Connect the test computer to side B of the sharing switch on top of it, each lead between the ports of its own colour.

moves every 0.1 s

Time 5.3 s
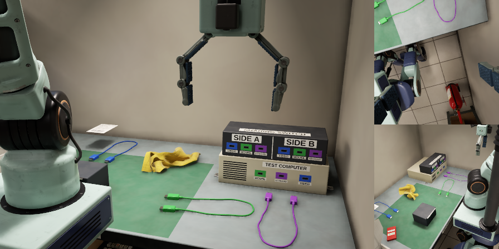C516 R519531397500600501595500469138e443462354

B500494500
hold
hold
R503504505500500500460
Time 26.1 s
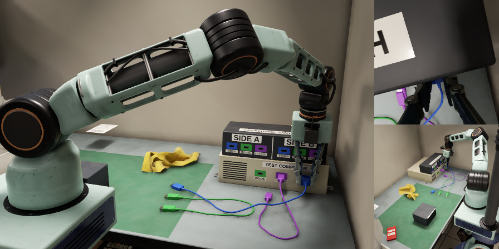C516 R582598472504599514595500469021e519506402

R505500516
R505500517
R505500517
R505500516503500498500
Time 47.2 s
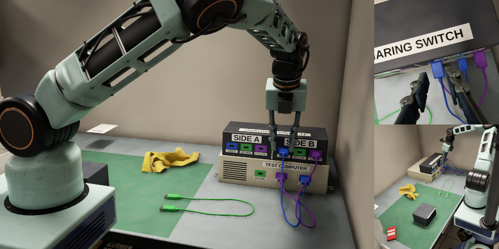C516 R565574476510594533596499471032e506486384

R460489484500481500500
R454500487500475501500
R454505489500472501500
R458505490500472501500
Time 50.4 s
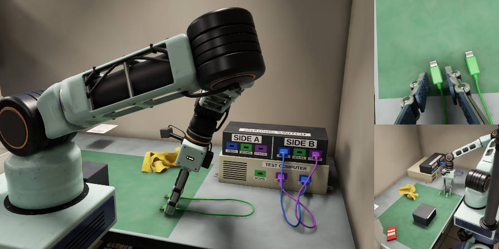C516 R491607455466594505513500599032e514506371

R500502500500500500490
R500502500500500500490
R500502500500500500476
hold
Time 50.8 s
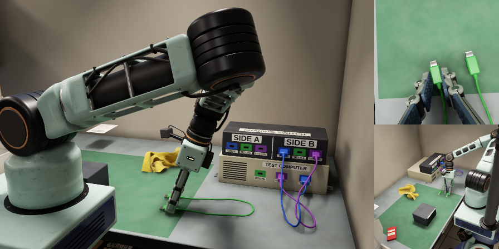C516 R491607455466594505513500599018e514506372

hold
hold
hold
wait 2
R501494500
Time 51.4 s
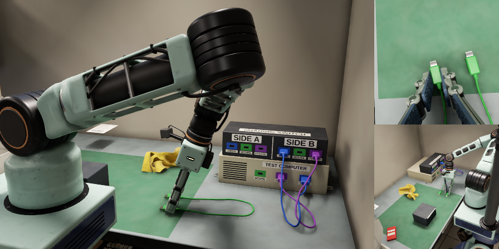C516 R491608455466594505513500599017e514506372

R503485501500502500500
R507474503500509500500
R513468506500517500500
R520472508500523500500
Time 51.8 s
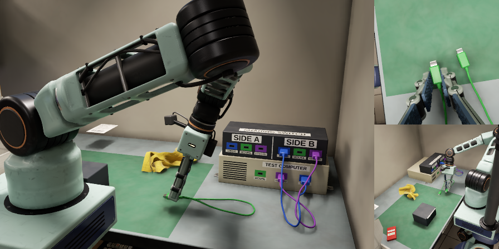C516 R494597457467594509526500596017e510500368

R525481509500526500500
R529489510500527500500
R529495510501527500500
R528499509501527500500
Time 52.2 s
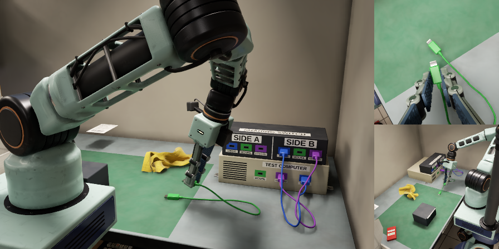C516 R506592461473594522562500578017e506495366

R527501508500527500500
R527501508500527500500
R527502508500526499500
R527502508500527499500
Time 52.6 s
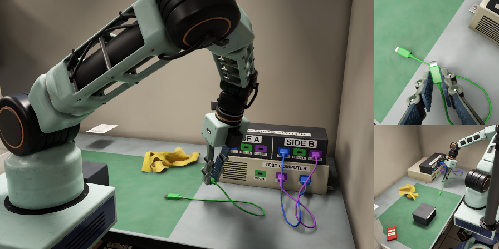C516 R517592464482594530586500552017e503490367

R527501509500527499500
R528501508500527500500
R529502508500527500500
R532502510500527499500
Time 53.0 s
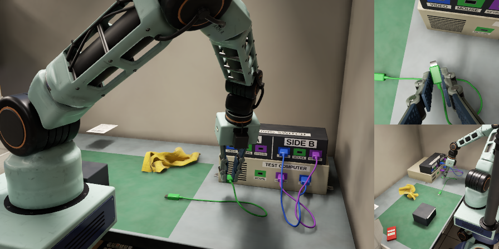C516 R531593468497594534600500508017e502484374

R533503511500526499500
R535505512500524499500
R535507513500520500500
R527508512500512500500
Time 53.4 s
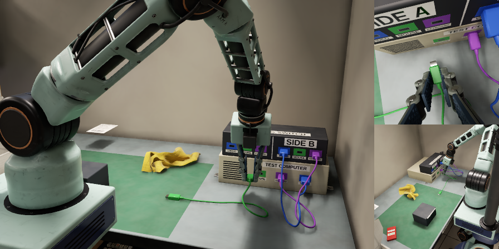C516 R545595473509594533596500473017e503482385

R516508508
R507505504
R502502501500500499500
hold
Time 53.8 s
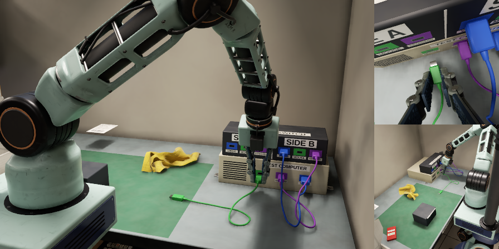C516 R550598476511594533595500470017e506484389

hold
R501500502
R502500505
R502500507
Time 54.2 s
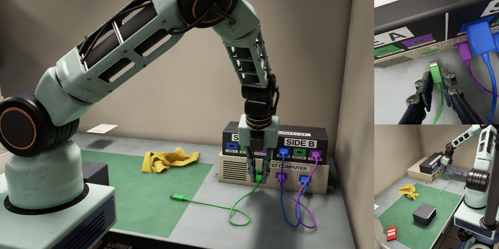C516 R550598477511594533595500470017e506484389

R502500507
R502500507
R502500507
R502500506
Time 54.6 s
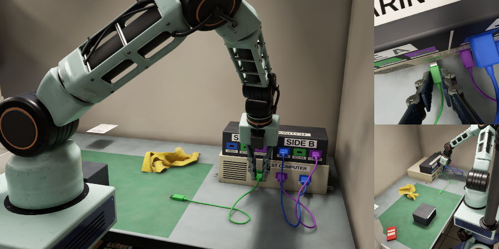C516 R551598480511594533595500470017e507485392

R502500505
R502500506
R503500508
R503500511
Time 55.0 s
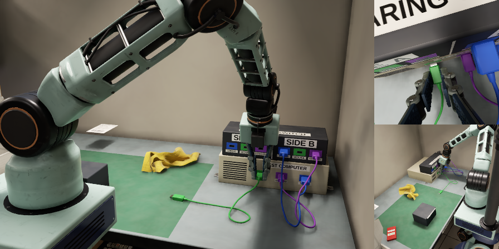C516 R552598481510594532595500470017e508486393

R505500515
R505500517
R506500518
R505500516
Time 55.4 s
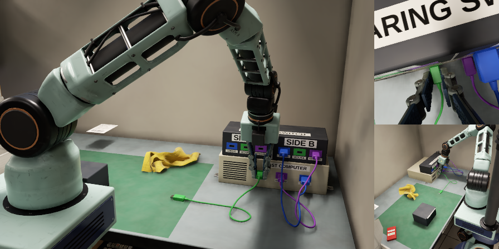C516 R552598483510595530595500470017e509487396

R505500515
R503500510504500498500
R501500505
R500500502
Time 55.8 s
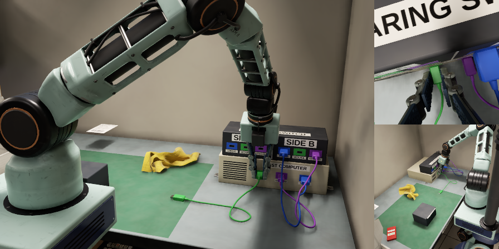C516 R552598483510594532595500470017e509486395

R499499499
hold
hold
R500499500500500500511
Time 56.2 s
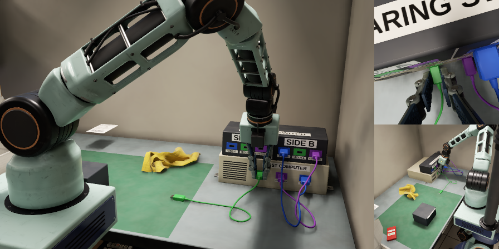C516 R552598483511594533595499470017e508486394

R500500501
hold
hold
hold
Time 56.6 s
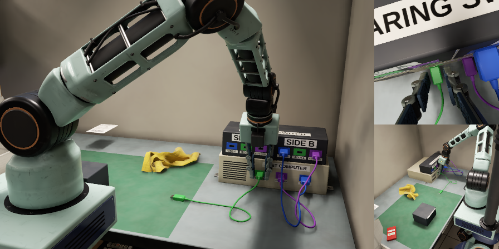C516 R552598483511594533595499470028e508486394

hold
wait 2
R499493497
R497485494500499500500
R488478490500493500500
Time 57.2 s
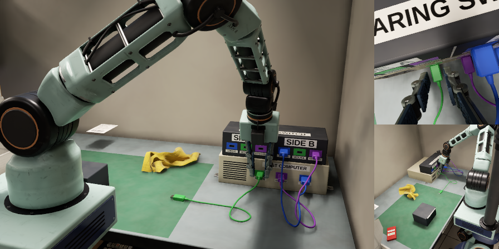C516 R552595481511594533595499470028e507484392

R478477489500486500500
R471486490500479500500
R468496492500474501500
R469502494500472501500
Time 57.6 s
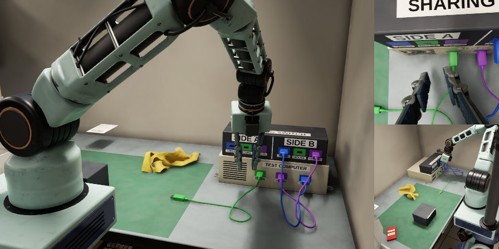C516 R540588477502594535600499498028e504484382

R470502494500472501500
R472502495500472501500
R473502495500472501500
R474502495499472500500
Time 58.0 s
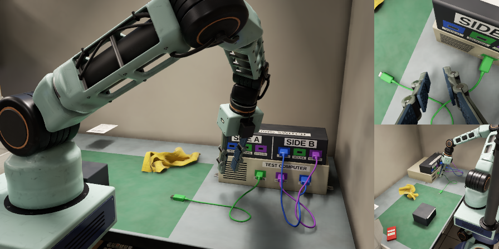C516 R528589475487594532592499540028e508492375

R474501495499472500500
R473502495500472500500
R473503495500472500500
R471503494500472500500
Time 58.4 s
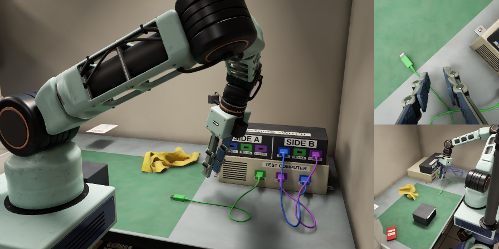C516 R516590472476594524568499574028e511497375

R469504494500472501500
R467506493499474501500
R468507493499478500500
R473508494500487500500
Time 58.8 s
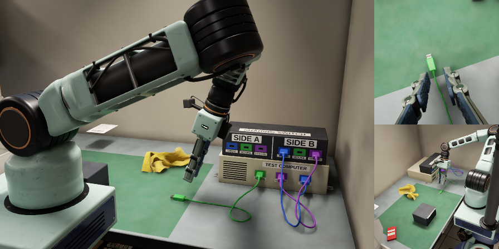C516 R502592469468594512535500594028e513501378

R481507496500495500500
R491505498
R497502500
R500500500
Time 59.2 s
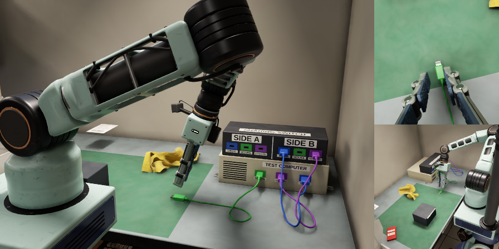C516 R497594468468594511530500595028e513501378

hold
R500501500500501501504
R500506501
R501513502500502500500
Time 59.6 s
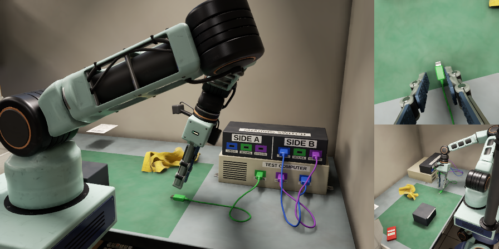C516 R497596469467594511532500595032e514502378

R501522503500504500500
R500528502500504500500
R500524501
R500515501
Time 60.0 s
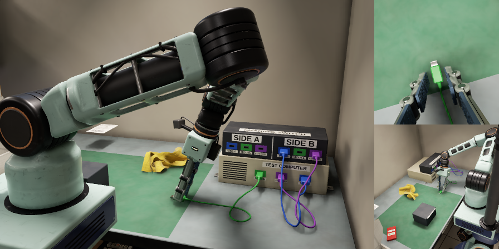C516 R497607469468594512535500594032e516506380

R500507500
hold
hold
R500501500500500500490
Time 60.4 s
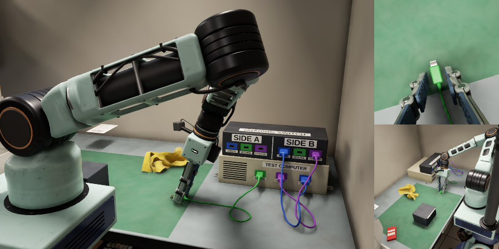C516 R497607470468594512535500594032e517506380

R500501500500500500490
R500501500500500500490
R500501500500500500477
hold
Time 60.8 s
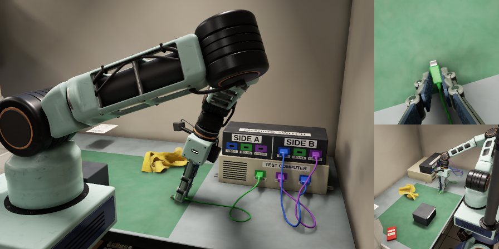C516 R497607469468594512535500594018e517507380

hold
hold
hold
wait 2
R502492500
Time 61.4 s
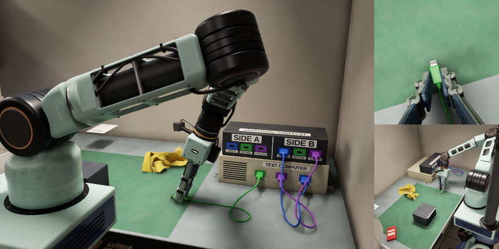C516 R497608469468594512535500594017e517507380

R505482499500502500500
R510467499500507500500
R514454499500514500500
R517445498500520500500
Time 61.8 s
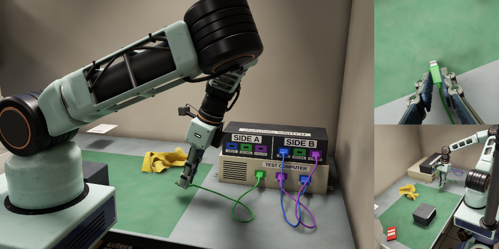C516 R501594469470594516546499589017e512499376

R520444498500524501500
R528450498500527501500
R537460497500529501500
R545475495500529500500
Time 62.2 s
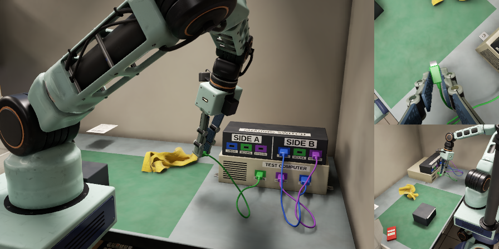C516 R511574468477594525573500569017e501486368

R550488494500528500500
R553496494500529500500
R554499494500529499500
R553500494500529499500
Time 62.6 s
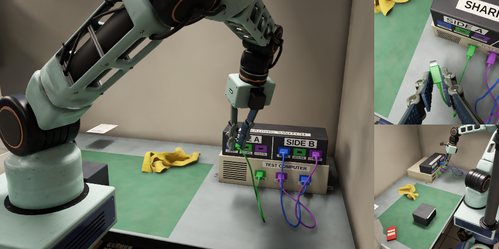C516 R536569465490594533596501527017e498483368

R556501494500529499500
R560502495500528499500
R562504496499527499500
R557512503499522499500
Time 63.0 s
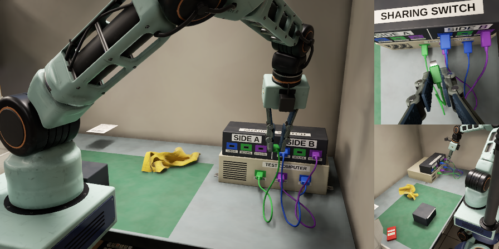C516 R561570463504594534599501485017e502484375

R547518510500517498500
R528520513500510498500
R511516511
R502509507
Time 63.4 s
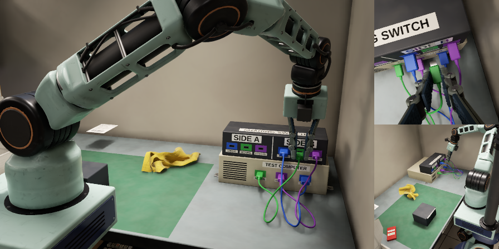C516 R575578467511594533595500469017e508489383

R501503503
hold
hold
R500500502
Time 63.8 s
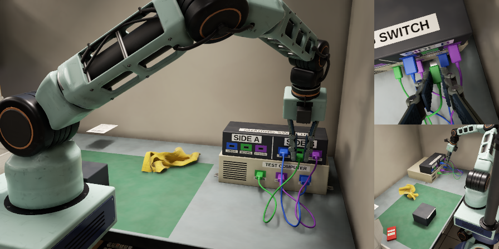C516 R575578468511594532595499470017e509489384

R501500505
R502500507
R502500507
R502500506
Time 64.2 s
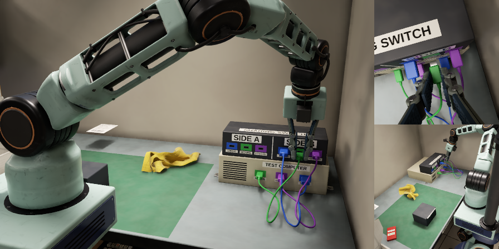C516 R576578470511594532595499470017e510490386

R502500506501499500500
R502500506
R502500505
R502500506
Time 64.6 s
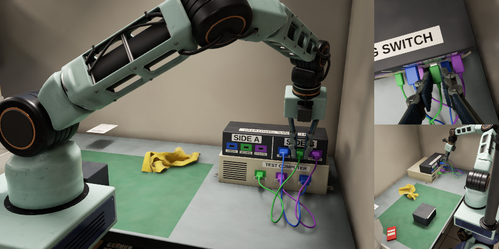C516 R576578473510594533596500470017e511492387

R502500508500500500500
R503500512
R504500516
R505500517
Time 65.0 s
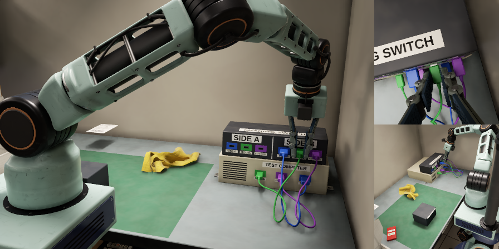C516 R577578475510594532596500470017e512493390

R505500516
hold
hold
R503500510
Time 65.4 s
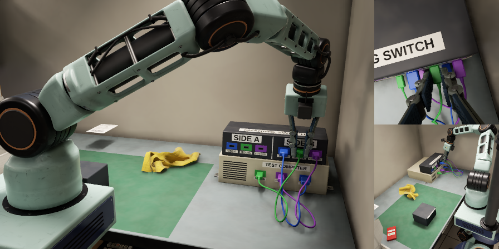C516 R577578475509595531595501470017e512493391

R501500505
R500500502
R499500500
R499500500
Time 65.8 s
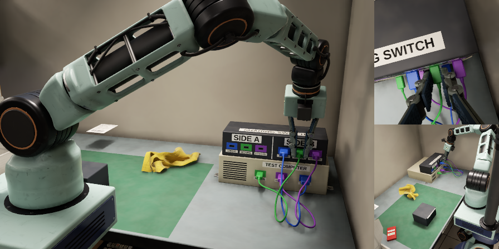C516 R577578475510594533595500470017e512492389

hold
hold
R500500500500500500511
R500500501
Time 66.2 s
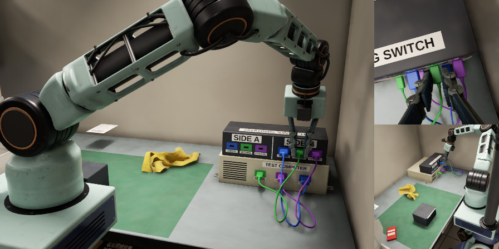C516 R577578475511594533595500470019e511492389

hold
hold
hold
hold
hold
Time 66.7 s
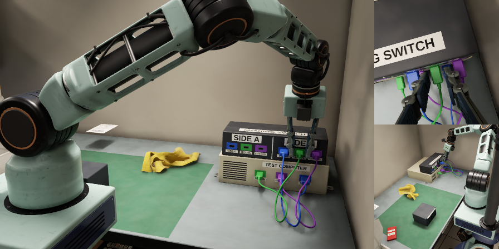C516 R577578475511594533595500470028e511492389

R499494498
R497486495
R493474493
R486465492
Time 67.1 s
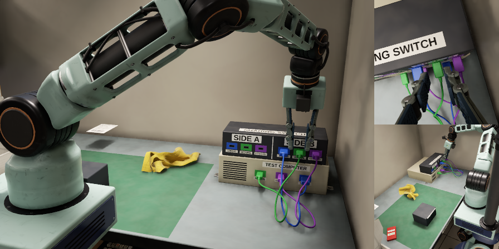C516 R575570473511594533595499470028e509489387

R473461496
R463461500
R461465502
R467471502
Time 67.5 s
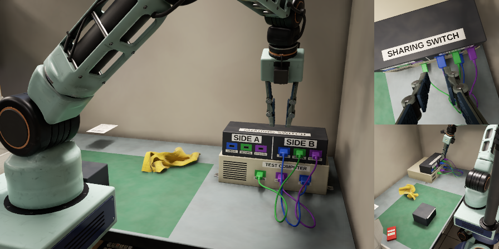C516 R560554472512594533595499470028e498476382

R476480502
R485487502
R493494501
hold
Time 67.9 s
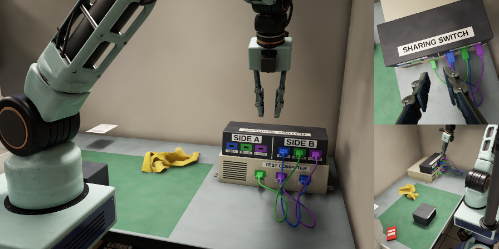C516 R554549473511594533595499470028e492471382

hold
hold
hold
hold
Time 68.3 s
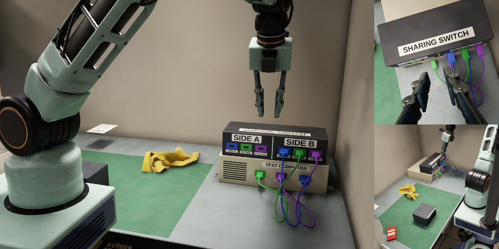C516 R554549473511594533595500470028e492471382

hold
hold
hold
hold
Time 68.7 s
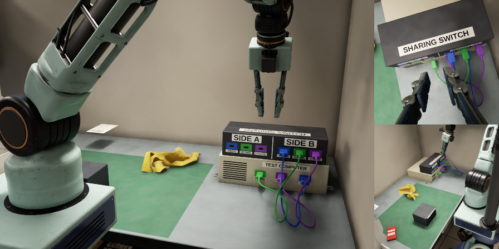C516 R554549473511594533595500470028e492471382

done
